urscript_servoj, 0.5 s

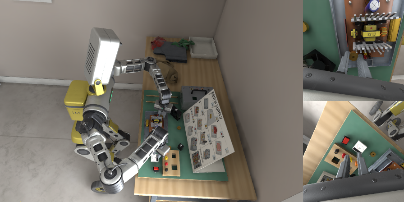R joints 116 61 -112 118 -79 85 5, 382 -254 964, 0 0 -100, -76 66 0, 19. L joints 81 29 -88 102 82 -89 -34, 420 77 872, 0 0 -100, -96 28 0, 21. Torso joints 376. Base. Camera 310 -742 1988, 2 64 -76, 100 3 5
servoj([2.0252, 1.0699, -1.9560, 2.0587, -1.3747, 1.4865, 0.0826]) # right
rq_move(212) # right
servoj([1.4099, 0.4994, -1.5353, 1.7746, 1.4282, -1.5587, -0.5848]) # left
rq_move(205) # left
set_torso([0.376])
set_base([0.000, 0.000, 0.0000])

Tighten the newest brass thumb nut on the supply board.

servoj([1.4253, 0.4992, -1.5534, 1.7738, 1.4402, -1.5474, -1.1336]) # left
rq_move(171) # left
set_base([0.000, 0.000, 0.0001])
